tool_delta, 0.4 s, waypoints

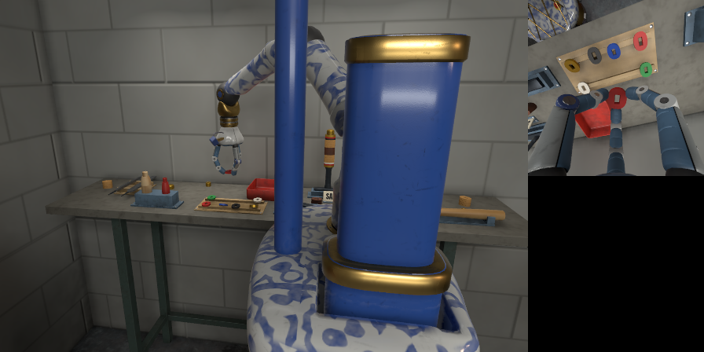R -114 309 1132, 0 100 2, -54 -1 84, 28, tips 0 -20 147, 21 12 147, -18 11 146. Base. Camera 431, 0 28 96, 100 1 0

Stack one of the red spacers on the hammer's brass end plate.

R477462450501499534485t500504498i495497498m505497498 B500500500
